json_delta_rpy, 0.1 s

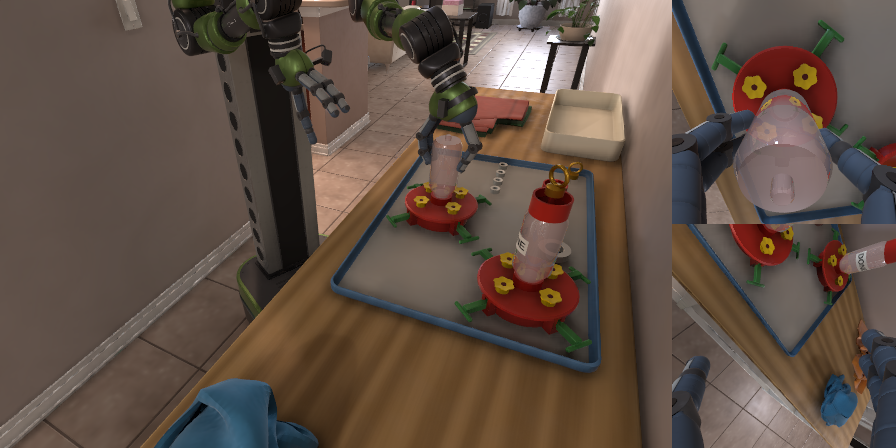R 492 -150 228, 64 11 -76, 77 -4 64, 126, tips 0 -75 146, 12 74 147, -12 74 147. L 627 48 141, -1 0 -100, 98 21 -1, 50, tips 0 35 145, 12 -33 146, -12 -32 146. Base. Camera 1126 -529 510, -70 43 -57, 55 83 -5

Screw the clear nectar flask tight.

{"left": {"position": {"x": -0.1, "y": 0.1, "z": 1.5}, "rotation": {"roll": 0.0, "pitch": -0.1, "yaw": 0.2}, "grip": 0.29, "thumb": {"thumb_x": 0.0, "thumb_y": 4.6, "thumb_z": 0.5}, "index": {"index_x": 0.0, "index_y": -3.5, "index_z": 0.6}, "middle": {"middle_x": 0.0, "middle_y": -3.5, "middle_z": 0.5}}}
